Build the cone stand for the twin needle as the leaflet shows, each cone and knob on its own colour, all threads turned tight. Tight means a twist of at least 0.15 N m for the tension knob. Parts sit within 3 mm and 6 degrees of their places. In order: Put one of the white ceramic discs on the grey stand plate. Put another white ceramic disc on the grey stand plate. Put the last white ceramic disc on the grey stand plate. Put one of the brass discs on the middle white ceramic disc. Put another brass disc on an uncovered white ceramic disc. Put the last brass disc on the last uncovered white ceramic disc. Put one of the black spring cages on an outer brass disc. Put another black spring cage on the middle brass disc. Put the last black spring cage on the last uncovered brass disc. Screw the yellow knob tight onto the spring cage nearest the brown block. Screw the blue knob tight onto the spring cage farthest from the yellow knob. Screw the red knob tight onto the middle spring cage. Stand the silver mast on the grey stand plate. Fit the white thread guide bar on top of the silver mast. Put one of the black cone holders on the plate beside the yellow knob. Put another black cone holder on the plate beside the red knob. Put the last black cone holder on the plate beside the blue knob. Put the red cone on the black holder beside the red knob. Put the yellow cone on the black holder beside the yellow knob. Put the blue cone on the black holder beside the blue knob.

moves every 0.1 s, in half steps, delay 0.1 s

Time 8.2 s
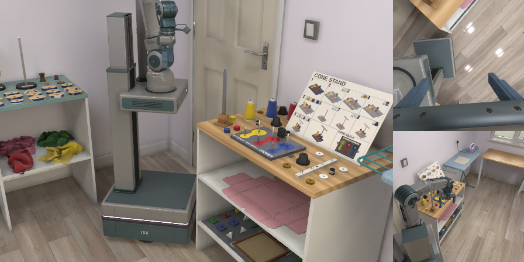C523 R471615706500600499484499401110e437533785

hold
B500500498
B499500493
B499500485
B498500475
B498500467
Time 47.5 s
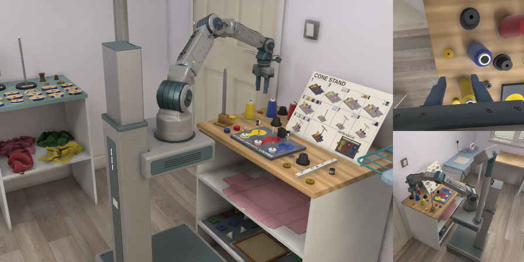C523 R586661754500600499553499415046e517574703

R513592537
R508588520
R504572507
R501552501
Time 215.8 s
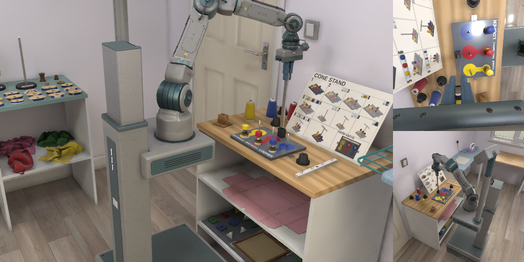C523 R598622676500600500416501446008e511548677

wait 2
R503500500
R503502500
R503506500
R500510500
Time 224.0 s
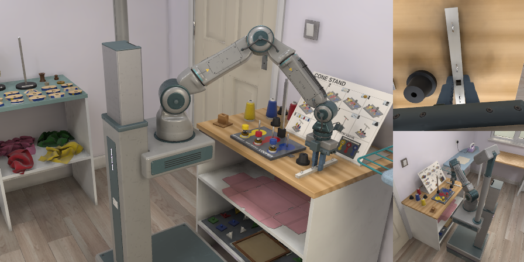C523 R620690606500600500559500419017e561575640

R498444507500496500500
R495414521500488500500
R489404538500476500500
R489398555500464500500
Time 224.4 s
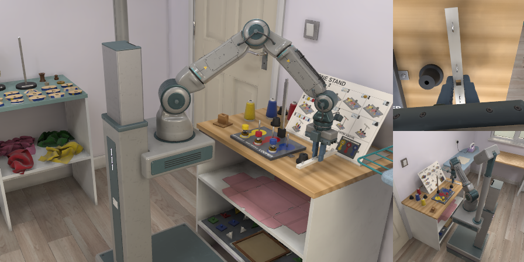C523 R619678609500600500563500422017e557569641

R487402568500456500500
R490406576500452500500
R493408579500450500500e447456526
R497408581501448501500
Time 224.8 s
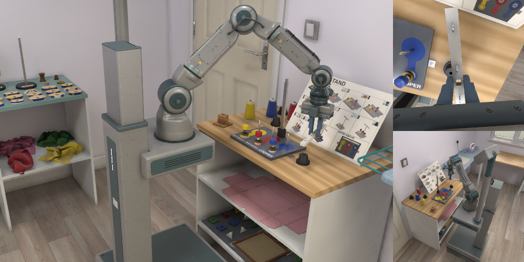C523 R617659622501600500583499445017e545557645

R500410581501448501500
R500410578500448500500
R498410579500448500500
R494410580500448500500
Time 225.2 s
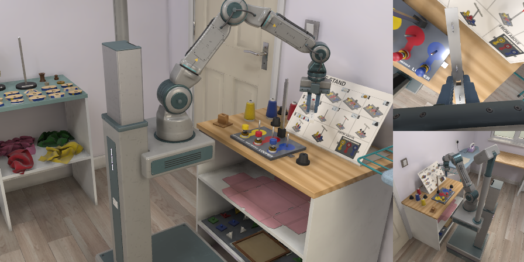C523 R617640638500600500598500478017e536550648

R490412582500448500500
R480416583500448500500
R468420583500450500500
R456428584501450501500
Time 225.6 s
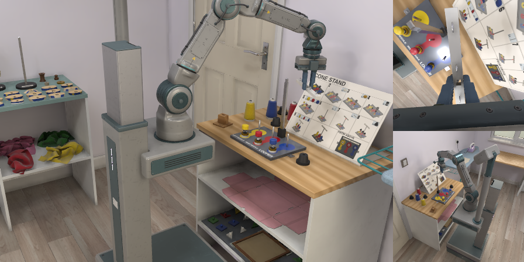C523 R614623655500600499599500514017e528546650

R446440585501450501500
R440464579500454500500
R442490569500462500500
R457516544500474500500
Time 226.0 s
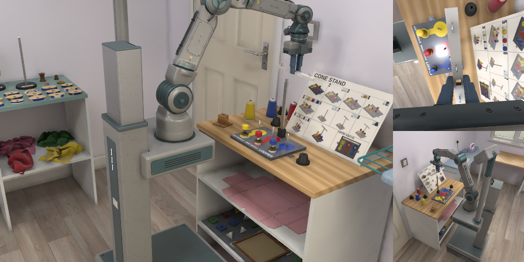C523 R603613671501600499589500546017e519541650

R477532522
R493528507501496501500
hold
hold
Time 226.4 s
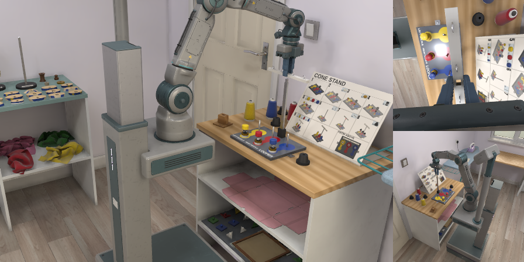C523 R598618676500600500585500553017e516540651

hold
R499504499
R497508500
R497512500
R500514500
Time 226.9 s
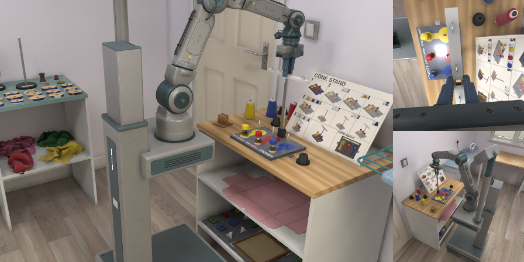C523 R598618676500600500585500553017e516540651

R500520500
R500522500
R500520500
R500514500
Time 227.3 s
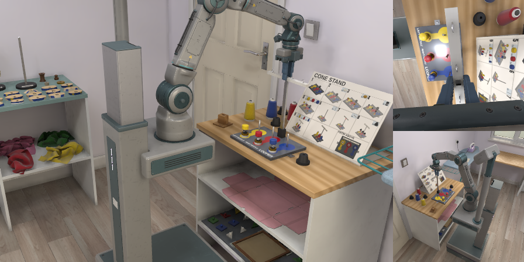C523 R598622676500600500585500553017e516540651

hold
hold
hold
R500500500500500500516
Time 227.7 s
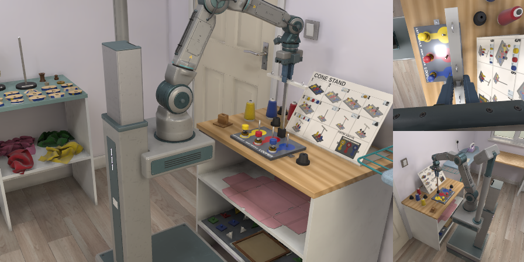C523 R598624676500600500585500553017e517540651

hold
hold
hold
hold
